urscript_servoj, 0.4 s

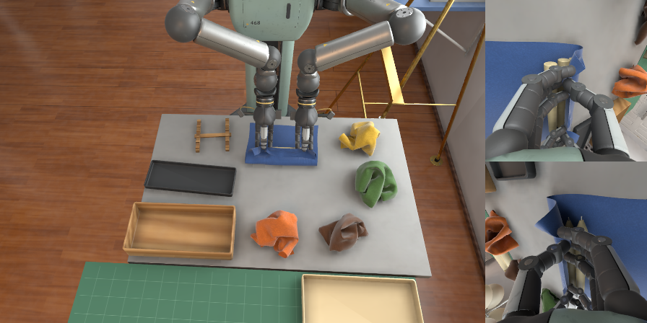R joints 111 7 -117 116 -69 -22 18, 529 -15 827, 54 0 -84, -84 1 -54, 0, tips 0 -3 142, 23 -3 142, 0 13 148, -23 2 144. L joints 109 29 -117 126 -69 -30 4, 531 129 825, 55 1 -84, 84 -3 55, 0, tips 0 4 143, 23 4 142, 0 -12 148, -23 -1 144. Torso joints 608. Base. Camera 1269 -16 1870, -54 -6 -84, -5 100 -4
servoj([1.9447, 0.1266, -2.0431, 2.0244, -1.2040, -0.3910, 0.3164]) # right
rq_move(255) # right
set_thumb([0.000, -0.003, 0.142]) # right
set_index([0.023, -0.003, 0.142]) # right
set_middle([0.000, 0.013, 0.148]) # right
set_ring([-0.023, 0.002, 0.144]) # right
servoj([1.8994, 0.5019, -2.0486, 2.2019, -1.2123, -0.5300, 0.0611]) # left
rq_move(255) # left
set_thumb([0.000, 0.004, 0.143]) # left
set_index([0.023, 0.004, 0.142]) # left
set_middle([0.000, -0.012, 0.148]) # left
set_ring([-0.023, -0.001, 0.144]) # left
set_torso([0.608])
set_base([0.000, 0.000, 0.0000])

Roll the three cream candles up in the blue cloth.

servoj([1.9455, 0.1364, -2.0264, 2.0081, -1.2065, -0.3275, 0.2935]) # right
set_thumb([0.000, 0.011, 0.134]) # right
set_middle([0.000, -0.004, 0.142]) # right
set_ring([-0.023, -0.003, 0.142]) # right
servoj([1.9057, 0.5118, -2.0341, 2.1938, -1.2145, -0.4710, 0.0447]) # left
set_thumb([0.000, -0.011, 0.135]) # left
set_middle([0.000, 0.005, 0.142]) # left
set_ring([-0.023, 0.004, 0.141]) # left
